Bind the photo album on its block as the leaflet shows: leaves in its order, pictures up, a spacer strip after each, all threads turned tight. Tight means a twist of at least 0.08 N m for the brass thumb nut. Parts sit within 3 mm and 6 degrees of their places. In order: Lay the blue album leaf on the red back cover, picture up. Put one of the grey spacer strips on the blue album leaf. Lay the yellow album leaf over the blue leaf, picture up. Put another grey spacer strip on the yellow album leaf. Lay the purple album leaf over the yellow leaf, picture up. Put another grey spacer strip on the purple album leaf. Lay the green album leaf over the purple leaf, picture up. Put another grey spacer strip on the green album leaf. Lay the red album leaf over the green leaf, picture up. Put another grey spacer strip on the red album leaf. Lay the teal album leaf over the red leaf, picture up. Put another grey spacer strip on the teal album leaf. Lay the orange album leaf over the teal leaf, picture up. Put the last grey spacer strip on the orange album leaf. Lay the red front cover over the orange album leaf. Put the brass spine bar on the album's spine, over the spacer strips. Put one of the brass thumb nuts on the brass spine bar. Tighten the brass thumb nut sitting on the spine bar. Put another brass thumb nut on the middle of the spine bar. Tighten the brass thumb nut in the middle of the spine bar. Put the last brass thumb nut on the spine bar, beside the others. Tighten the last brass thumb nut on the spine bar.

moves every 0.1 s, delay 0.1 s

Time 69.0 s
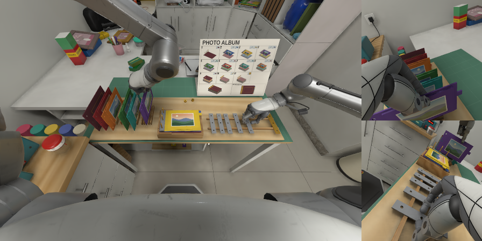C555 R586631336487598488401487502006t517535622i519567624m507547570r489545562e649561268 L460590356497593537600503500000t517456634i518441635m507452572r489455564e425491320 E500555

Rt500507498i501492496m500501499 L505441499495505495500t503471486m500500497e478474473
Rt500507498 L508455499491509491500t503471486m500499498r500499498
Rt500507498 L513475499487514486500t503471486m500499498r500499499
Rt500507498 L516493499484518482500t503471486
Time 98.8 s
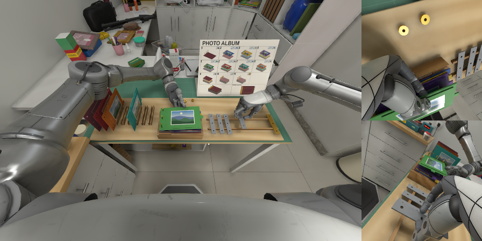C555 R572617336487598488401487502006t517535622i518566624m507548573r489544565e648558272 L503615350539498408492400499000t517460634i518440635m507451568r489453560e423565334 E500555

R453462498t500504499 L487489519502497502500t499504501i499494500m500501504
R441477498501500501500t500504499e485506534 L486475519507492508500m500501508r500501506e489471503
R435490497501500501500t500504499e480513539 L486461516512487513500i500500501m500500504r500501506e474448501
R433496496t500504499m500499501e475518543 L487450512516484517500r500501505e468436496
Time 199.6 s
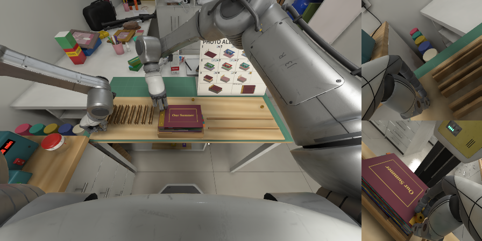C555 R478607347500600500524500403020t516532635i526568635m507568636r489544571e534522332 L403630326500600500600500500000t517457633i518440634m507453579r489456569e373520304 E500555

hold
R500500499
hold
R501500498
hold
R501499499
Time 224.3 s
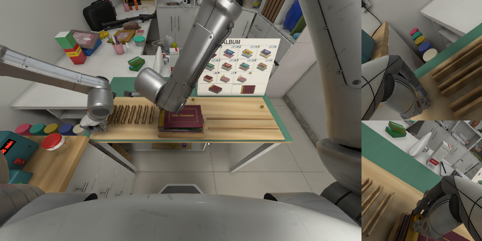C555 R478608346500600500509500600010t516537634i526563636m506563636r489547560e534490318 L403630327500600500600500500000t517458633i518439634m507453579r489456569e373521305 E500555

R501500500500470500500t500499500i500502500m500502500e531504510
R501499500499456500500t499496500i500504500m500504500
R501499500499446501500m500505500
R502500500499440501500e564521516
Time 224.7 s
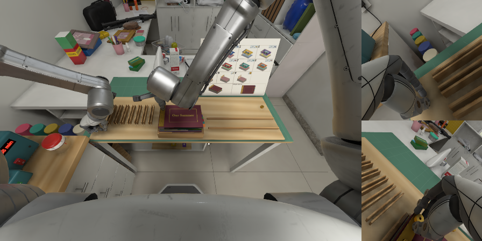C555 R477608346501600500471500596015t516535634i526566635m506566636r489547560e545491321 L403630327500600500600500500000t517458633i518439634m507453579r489456569e373521305 E500555

R503500501499437501500m500502500r500498505
R503500500499437501500m501500500r500497507
R502499501499437501500r500497507
R502500501499437501500r500499506
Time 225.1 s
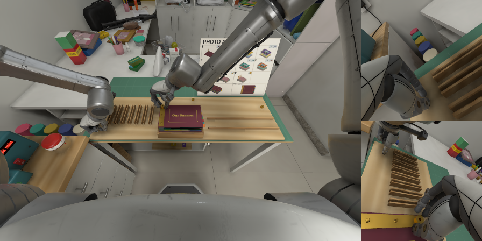C555 R477608346501600501408501539020t516533634i526568635m506570636r489545564e565499326 L403630327500600500600500500000t517458633i518439634m507453579r489456569e373521305 E500555

R501500501498437501500r500499504e490528514
R500500501498438500500r500500503
R500500501499438499500
R499499500499438499500r500500501
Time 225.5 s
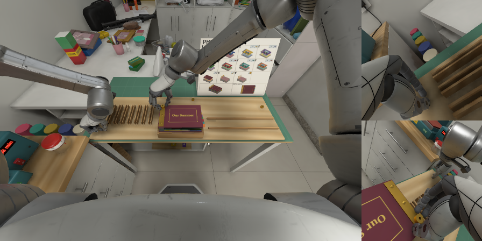C555 R478608346500600501412501453020t516533634i526568635m507569636r489543570e562508330 L403630326500600500600500500000t517458633i518439634m507453579r489456569e373520305 E500555

R499499500499438499500
R499499500499438499500
R498499499499437499500
R498499499499452498500e457520497
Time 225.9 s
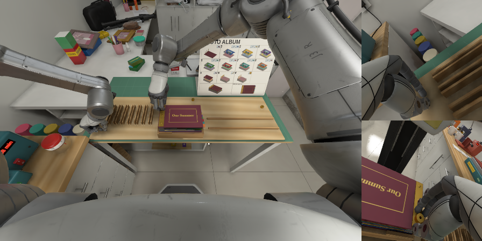C555 R478608347499600501480501402020t516533634i526568635m507569636r489543571e544518333 L403630326500600500600500500000t517458633i518439634m507453579r489456569e373520304 E500555

R498499498499477498500
R500500499 L501504499
hold
Rm500499500
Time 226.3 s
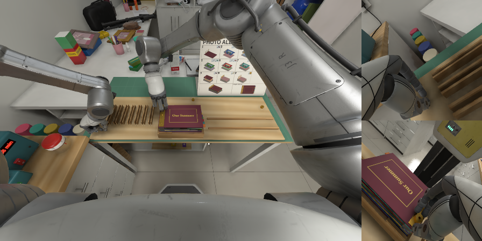C555 R478608346500600500523500403020t516533634i526568635m507569636r489543571e534522332 L403630326500600500600500500000t517458633i518439634m507453579r489456569e373521305 E500555

R500499499501501500500t500503500i500496500m500495500 L500505499
R500499499501502500500t501504500i500495500m500494500
R501499499500504500500i500495500m500494500
R501500499500506500500t501504500i500495500m500494499
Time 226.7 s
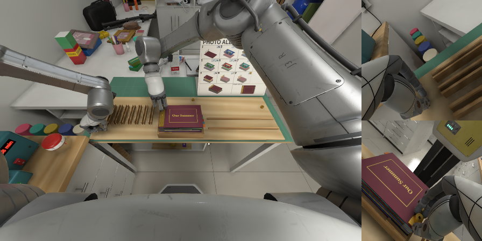C555 R478608346500600500522500402015t516535634i526565635m507566636r489543571e534522332 L403630326500600500600500500000t517458633i518439634m507453579r489456569e373521305 E500555

R501500500500516500500t500499500i499499500m500498499
R501500500500530500500t500506498i499497499m499496498r500500499
R501500500500544501500t501512496i498494497m499494497r500500497
R501500500500555501500t501516495i498492497m499492496e549488503
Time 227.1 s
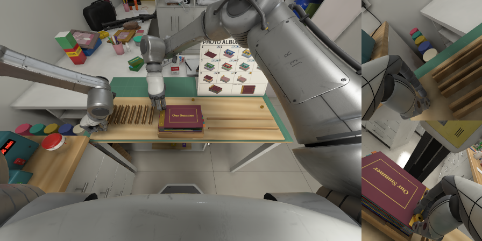C555 R478608346501600500499500400011t516536634i526563636m507563636r489543571e539522333 L403630327500600500600500500000t517458633i518439634m507453579r489456569e373521305 E500555

R501499499500561501500t501515495r500500497
R501498499501563501500t501515495i499492497r500500497
R501498499501563501500t501515495r500500497
R501498499500563502500t501515495r500500497
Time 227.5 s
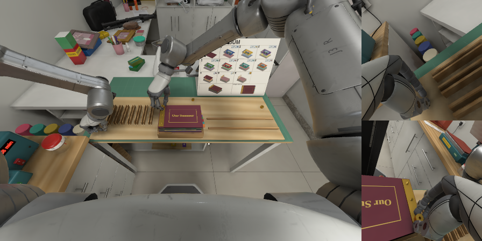C555 R478608346502600501426502432008t516538634i525562635m506561634r489543567e559514332 L403630326500600500600500500000t517458633i518439634m507453579r489456569e373521304 E500555

R501498498500563502500t501515495r500501497
R500499498501563501500t501515495i498493498r500501497
R499498498501563501500t500515495r500501497
R499498498501563501500t500515495 L500505498
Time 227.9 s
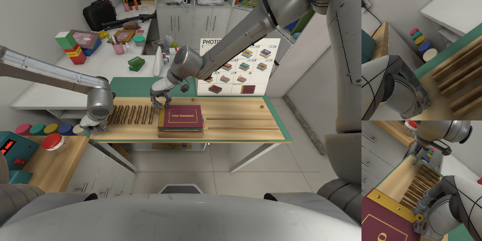C555 R478608346501600499401501515008t516537634i526562635m506561634r489544563e567502327 L402630326500600500600500500000t517458633i518439634m507453579r489456569e373521304 E500555

R499498498501562500500t500516495m500494498r500501498
R499498499502563499500t500516495e446482487
R499499499502563499500t500516495r500502499e448494492
R500499498501563498500t500517494
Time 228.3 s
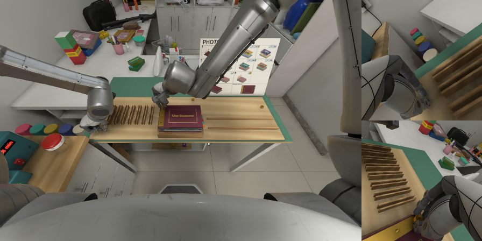C555 R477608346499600499449501586008t516537634i525561635m506561635r489545561e551492322 L403630326500600500600500500000t517458633i518439634m507453579r489456569e373521305 E500555

R500499498501547498500t500516494
R499499498502523498500t500516494
R500499498t500515495
Rt500514495
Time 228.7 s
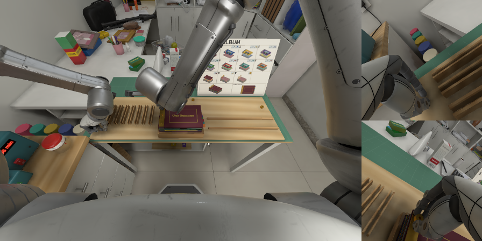C555 R478608346500600500511500599008t517538634i526562635m506562635r489547560e535491318 L403630327500600501600500500000t517458633i518439634m507453579r489456569e374521305 E500555

Rt499512496i498494497m500494497
Rt499509497i499495498m500495498
Rt499506498i499496498m500497498
R500499500500499500500t500502500i500498500m500499500
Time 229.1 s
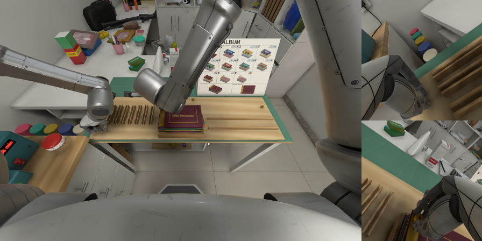C555 R478608346500600500511499599008t517538633i526563635m507562635r489547560e534491318 L403630326500600500600500500000t517458633i518439634m507453579r489456569e373521305 E500555

R500499500500498500500t500499500i500500501m499500500
R500499499500495500500m500501500
R500499499500490500500i500501500
R500499500500477500500t500500499i500501499
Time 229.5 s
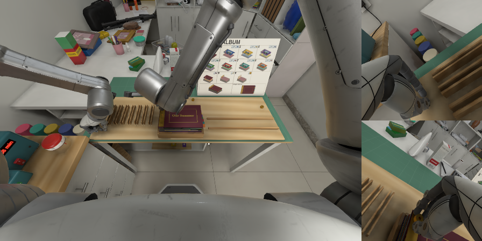C555 R478608346500600501508499600011t516536634i526564636m506563636r489547560e534491318 L403630327500600501600500500000t517458633i518439634m507453579r489456569e373521305 E500555

R501500500499463500500t500497500i500504499m500503500e541507513
R501500500499450501500t499496500m500503500
R502500499499442501500m500504499e562518515
R503500500499439501500t500499500r500499501
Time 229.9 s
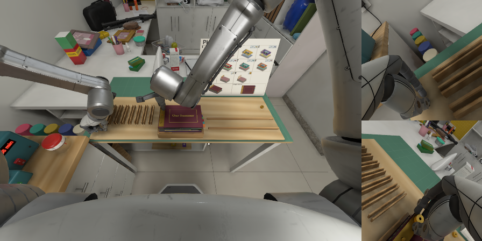C555 R477608346501600500461500592016t516534633i526567635m506566636r489547560e549493323 L403630327500600501600500500000t517458633i518439634m507453579r489456569e373521305 E500555

R502499500499438501500i500501500m500502500r500498505
R502499501499437501500r500499506
R502499501499437501500r500499506
R501500501499437501500t500500501r500499506e495525512
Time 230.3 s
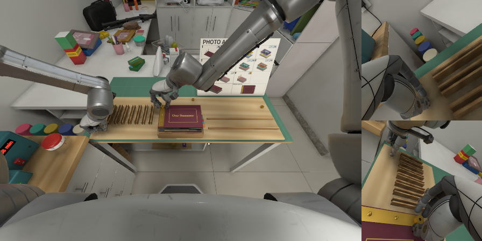C555 R477608346501600501404501529019t516533633i526568635m506569635r489545564e566500326 L403630327500600501600500500000t517458633i518439634m507453579r489456569e373521305 E500555

R500500501498437500500
R501500501498438499500r500499503 L500504499
R500499500499438499500
R499499500499438499500 L500505499
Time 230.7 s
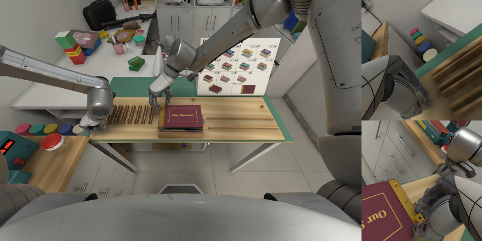C555 R478608346500600501418501443020t516533634i526568635m506569635r489544570e560508330 L403630326500600500600500500000t517458633i518439634m507453579r489456569e373520304 E500555

R498499500499437499500r500500501
R498500499499437499500
R498500499499443498500e452523497
R499499499499465498500
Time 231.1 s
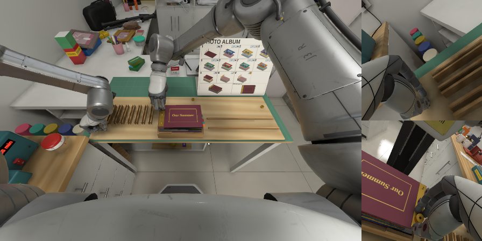C555 R478608346499600501492501400020t516533634i526568635m506569635r489544571e541518332 L403630326500600500600500500000t517458633i518439634m507453579r489456569e373520304 E500555

hold
R500500500500498499500
hold
R500499499
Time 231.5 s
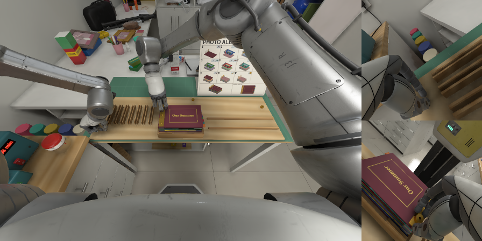C555 R478608347500600500523500403020t516533634i526568635m506569635r489544572e533522332 L403630326500600500600500500000t517458633i518439634m507453579r489456569e373521304 E500555

Rt500503500i500499500m501498500
R500499499500501500500t501505500i500496500m501495500
R500499499500503500500t501505500m500495500
R501500499500506500500t501505500i500495500m500494500
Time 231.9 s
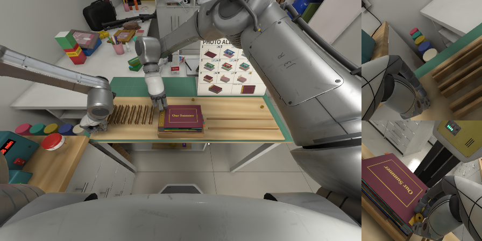C555 R478608346500600500523500403016t516535634i526567635m507567636r489544572e533522332 L403630326500600500600500500000t517458633i518439634m507453579r489456569e373521304 E500555

R501500499500510500500t500500499i500495500m500494500
R501500499501523500500i499495500m500497500
R501500500501536501500t501508498i499498499m500497498r500500499
R502500500500548501500t502519494i498495497m499494496r500500497 L501504499
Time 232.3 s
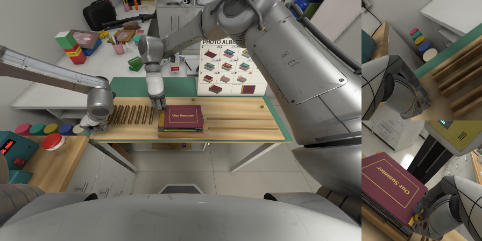C555 R478608346501600500505500400011t516535634i526563636m507562636r489544572e537521332 L403630327500600500600500500000t517458633i518439634m507453579r489456569e373521305 E500555

R502499500500555501500t503527490i498491495m499490494e550486501
R501499499500558501500t503526489i498488495m499488494r500500497
R501499498500558501500t503525490r500500497 L500505498
R501498498500558502500t502524491r500500497
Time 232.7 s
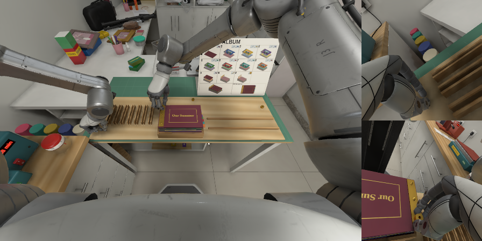C555 R478608346502600501437502422007t517539634i526563635m506561635r490544569e555515333 L403630326500600500600500500000t517458633i518439634m507453579r489456569e373520304 E500555

R501498498501559502500t502525490i497489496r500500497
R500498498501559501500t502525490m499490495r500500497
R499498497501558501500t502525490r500501497
R499498498501558501500t502525490r500501497 L500504499
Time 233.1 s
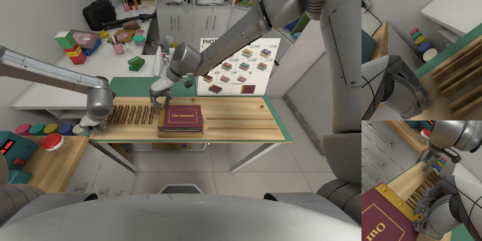C555 R478608346501600500400501494007t517539634i526563635m506561635r490544565e567505328 L402630326500600500600500500000t517458633i518439634m507453579r489456569e373520304 E500555

R499498498501557501500t502525490m500490495
R499498498501553500500t502525490r500501498 L500505499
R499498499501549500500t502525490
R498498499502545499500t502525490r499501499e458489492
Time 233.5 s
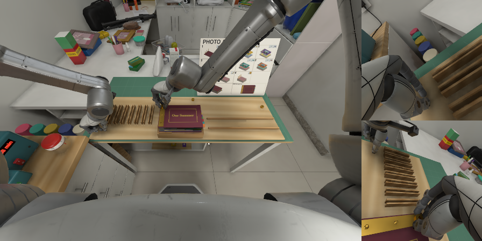C555 R478608346500600499426501567007t517539634i526562635m506561635r489545562e558494323 L403630326500600500600500500000t517458633i518439634m507453579r489456569e373521304 E500555

R498498499502542499500t502525490r499501499
R499499499501540499500t502525490e467502497
R499499499501536499500t502525490
R499499499501532499500t501525490
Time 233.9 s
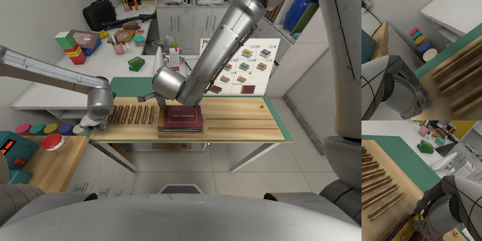C555 R478608346499600499477500597007t517539634i526562635m506562635r489546560e544492321 L403630327500600500600500500000t517458633i518439634m507453579r489456569e373521305 E500555

R499498499501528499500t501525490
R499498499501517499500t501525490m500488494
Rt501525490
Rt501524490m500485493 L501504498
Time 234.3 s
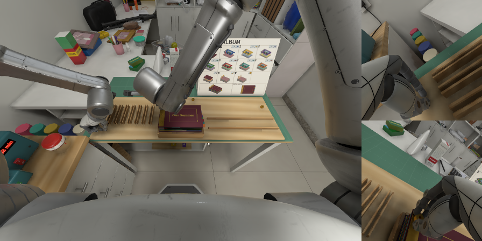C555 R478608346500600500514500599008t517539634i526562635m506564636r488546560e535492319 L403630327500600500600500500000t517458633i518439634m507453579r489456569e373521305 E500555

Rt501524491i497490497
Rt501524491
Rt501524491
Rt501525490
Rt501525490
R501498500t501525490
Rt501525490
Rt501525490
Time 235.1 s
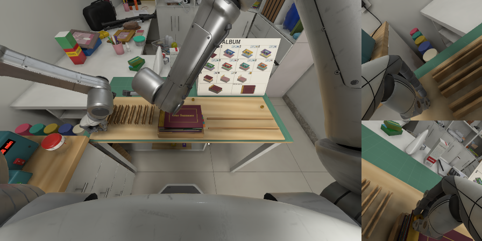C555 R478608346500600500514500599008t517538634i526562635m508564636r488546560e534491318 L403630326500600500600500500000t517458633i518439634m507453579r489456569e373520304 E500555

Rt501524491i498491496m498486493
R500498499500499500500t500512496i499496498m499493497
R500498499500497500500t500499500i500501500m501500500
R501498500500496500500m501500500
R501498499500495500500t500499500i500501500m500501500
R501498499500494500500i500501500
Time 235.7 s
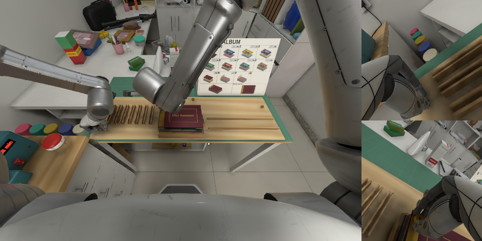C555 R478607346501600500511500599012t516536635i526563635m508565636r488546560e535491319 L403630326500600500600500500000t517458633i518439634m507453579r489456569e373520304 E500555

R501498499500495500500t500500499i500501500m500502500
R501498499500496500500t499495499i499505500m500505499r500499501
R501499499t499494499i499505500r500498505
Rt499496500m499503499r500499506
